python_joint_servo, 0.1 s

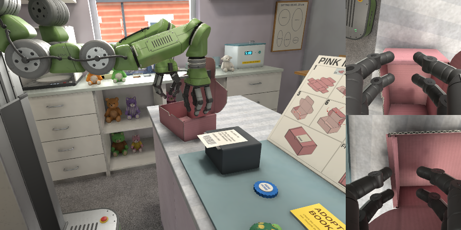R joints -6 22 53 31 49 -134 -52, 619 -144 953, 0 0 -100, -30 95 0, 33, tips 19 -23 146, 18 26 146, -18 27 146, -18 -23 146. L joints -19 3 73 34 56 -143 -87, 537 41 970, 0 0 -100, 95 30 0, 26, tips 19 21 146, 18 -21 147, -18 -21 146, -18 21 147. Torso joints 736. Base. Camera 441 -850 1208, 12 93 -35, 99 -14 -5
right.servo_j([-0.100, 0.390, 0.921, 0.534, 0.862, -2.334, -0.914])
right.gripper.move(0.033)
right.move_thumb(0.019, -0.023, 0.146)
right.move_index(0.018, 0.026, 0.146)
right.move_middle(-0.018, 0.027, 0.146)
right.move_ring(-0.018, -0.023, 0.146)
left.servo_j([-0.329, 0.058, 1.275, 0.594, 0.980, -2.492, -1.525])
left.gripper.move(0.026)
left.move_thumb(0.019, 0.021, 0.146)
left.move_index(0.018, -0.021, 0.147)
left.move_middle(-0.018, -0.021, 0.146)
left.move_ring(-0.018, 0.021, 0.147)
torso.move(0.736)
base.move(0.000, 0.000, 0.000)

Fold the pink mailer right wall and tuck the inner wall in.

right.servo_j([-0.108, 0.388, 0.927, 0.529, 0.866, -2.336, -0.903])
right.gripper.move(0.031)
right.move_index(0.018, 0.023, 0.146)
right.move_middle(-0.018, 0.023, 0.146)
right.move_ring(-0.018, -0.022, 0.146)
left.servo_j([-0.329, 0.059, 1.274, 0.594, 0.979, -2.491, -1.525])
left.move_thumb(0.019, 0.021, 0.147)
left.move_middle(-0.018, -0.021, 0.147)
